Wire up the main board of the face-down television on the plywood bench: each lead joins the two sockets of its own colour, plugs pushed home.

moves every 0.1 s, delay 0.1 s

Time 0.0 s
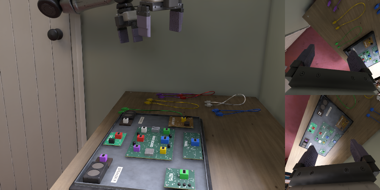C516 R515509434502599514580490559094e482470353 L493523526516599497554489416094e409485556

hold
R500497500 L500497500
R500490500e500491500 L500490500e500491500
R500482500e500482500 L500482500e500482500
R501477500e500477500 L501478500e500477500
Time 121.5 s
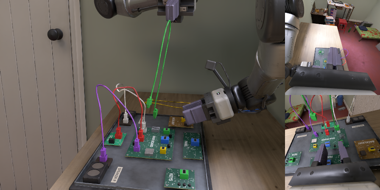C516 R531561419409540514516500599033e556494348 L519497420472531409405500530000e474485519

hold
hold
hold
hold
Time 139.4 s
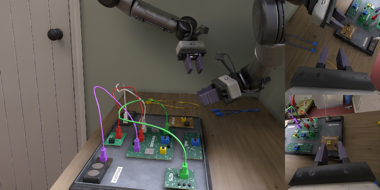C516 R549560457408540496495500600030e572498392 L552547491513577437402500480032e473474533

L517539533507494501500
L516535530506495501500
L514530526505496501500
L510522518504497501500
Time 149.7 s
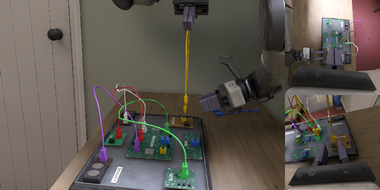C516 R547561442409540514515500599030e566499370 L533505439480575436404500530001e488477529

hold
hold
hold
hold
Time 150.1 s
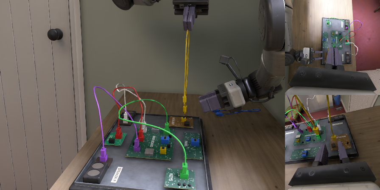C516 R547561442409540514515500599030e566499370 L533505439480575436404500530001e488477529

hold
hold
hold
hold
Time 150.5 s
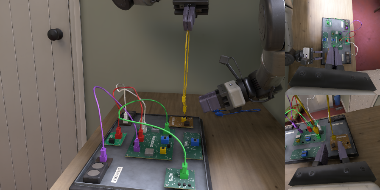C516 R547561442409540514515500599030e566499370 L533505439480575436404500530001e488477529

R497500500501502500500
R494501501501505499500
R488502503502508498500
R483503504503510497500
R479502505503510497500
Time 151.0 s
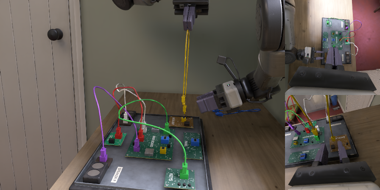C516 R544561442411541521522498598030e563499367 L533505439480575436404500530001e488477529

R478502506503509497500
R481501507502506498500
R485501506501503499500
R491500504
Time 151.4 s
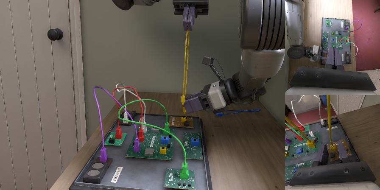C516 R535562445416543533534493594030e554498363 L533505439480575436404500530001e488477529

R495500501
hold
hold
R500500500500500500470
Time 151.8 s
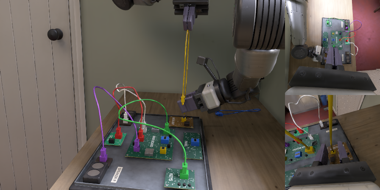C516 R533562446417544534534493594030e552498363 L533505439480575436404500530001e488477529

hold
hold
hold
hold
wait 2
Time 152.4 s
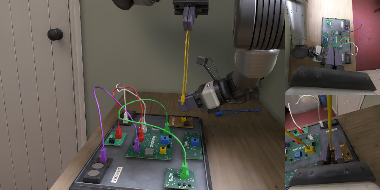C516 R533562446417544534534493594014e552498363 L533505439480575436404500530001e488477529

hold
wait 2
R502501502500498501500 L500503501
R504502504499496502500 L501506501
R506503507498493503500 L503512503
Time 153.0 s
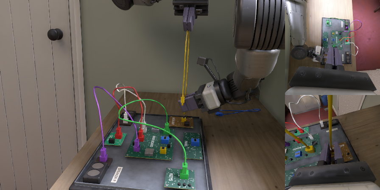C516 R533562446416543532533493594013e552499364 L533505439480575436405500530001e488477529

R507505508497491503500 L504516504
R506506509497490503500 L503518505
R504506509497491503500 L502517505
R499505506498494503500 L502513503
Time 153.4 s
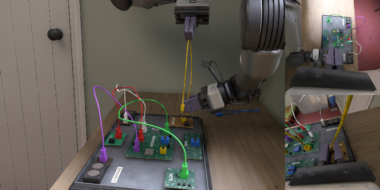C516 R536564450410540520521498598013e558500374 L535512441480575436405500530001e487477529

R495503504499496502500 L502508502
R494502501 L501504501
R496501501
L500500500
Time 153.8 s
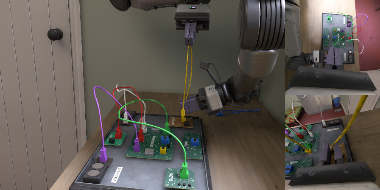C516 R534566451409538514516500599013e560500380 L535515442480575436405500530001e486478529

R499500500
hold
hold
R500501500
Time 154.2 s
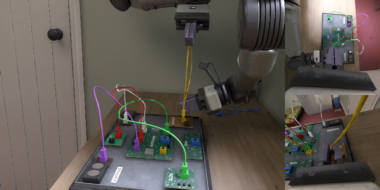C516 R534566451409538514516500599013e560500380 L535515442480575436404500530001e486478529

hold
R500502501
R499503501500500499500
R499505500
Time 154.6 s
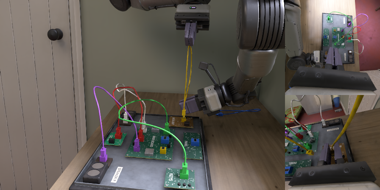C516 R534566451409538515516500599013e560500381 L535515442480575436404500530001e486478529

R500507499
R501507500
R500508500
R500510500
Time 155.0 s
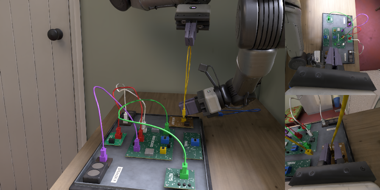C516 R533568451408537514515500599013e560500382 L535515441480575436404500530001e486478529

R500509500
hold
hold
R500503500500500499500
R500500500500500500517
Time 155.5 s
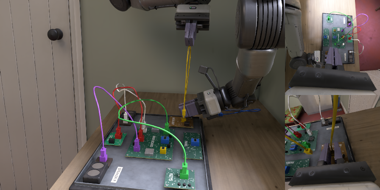C516 R533569451408537514515500599013e560500383 L535515441480575436404500530001e486478529

hold
hold
hold
hold
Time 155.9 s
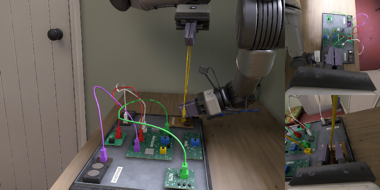C516 R533569451408537514515500599022e560500383 L535515442480575436404500530001e486478529

hold
hold
R503498499
R507496499
R513491497
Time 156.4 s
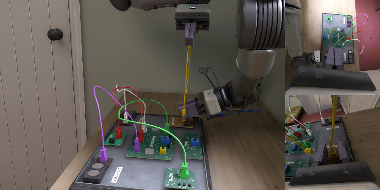C516 R534569451408537514515500599030e560500383 L535515442480575436404500530001e486478529

R518486494500500499500
R520484485500500498500
R519485477
R514490470500501499500
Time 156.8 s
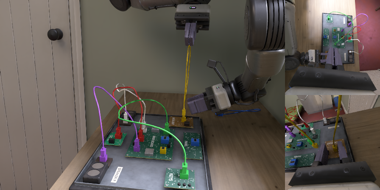C516 R541564448409539514515500599030e563500376 L535515442480575436404500530001e486478529

R508494469
R504498475500500500500
R502499484
R501500493
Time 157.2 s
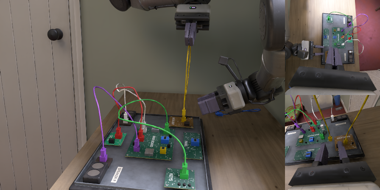C516 R545561436410540515516500599030e564498364 L535515441480575436404500530001e486478529

hold
hold
hold
R497501501499501500500
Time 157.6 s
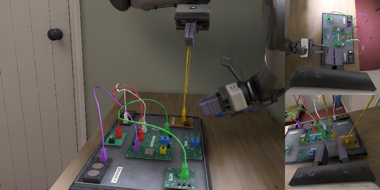C516 R545561434409540515516500599030e564498362 L535515442480575436404500530001e486478529

R493501502497502500500
R487501504495503501500
R482502506495505501500
R478502506495505501500
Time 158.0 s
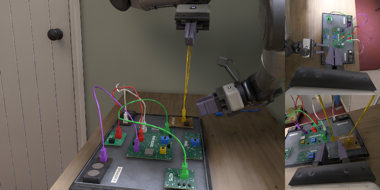C516 R542561435410540516519504598030e562498362 L535515442480575436404500530001e486478529

R477502506495504500500
R481501505497502500500
R487501504499501500500
R493500502
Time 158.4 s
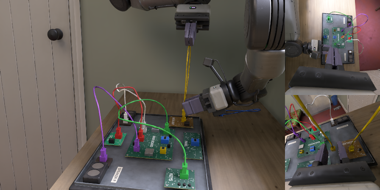C516 R533562437410541518524510597030e556498363 L535515442480575436404500530001e486478529

R496500501
R498500500
hold
R500500500500500500470
